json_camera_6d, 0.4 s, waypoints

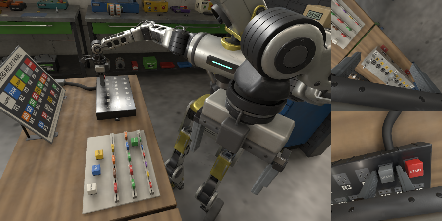R -379 -172 1115, -8 78 62, -27 -62 74, 42. L 102 93 326, -8 78 62, 75 45 -48, 110. Base. Camera 634, 8 -78 -62
{"right": {"position": [-0.379, -0.172, 1.115], "rotation": [-0.960, 0.109, -0.257, -0.268, -0.618, 0.739], "gripper": 0.042}, "left": {"position": [0.102, 0.093, 0.326], "rotation": [0.654, -0.429, 0.623, 0.752, 0.454, -0.478], "gripper": 0.110}, "base": [0.000, 0.000, 0.000]}

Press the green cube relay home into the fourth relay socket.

{"right": {"position": [-0.370, -0.206, 1.077], "rotation": [-0.960, 0.109, -0.256, -0.267, -0.618, 0.739], "gripper": 0.042}, "left": {"position": [0.102, 0.093, 0.326], "rotation": [0.654, -0.429, 0.623, 0.752, 0.454, -0.478], "gripper": 0.110}, "base": [0.000, 0.000, 0.000]}
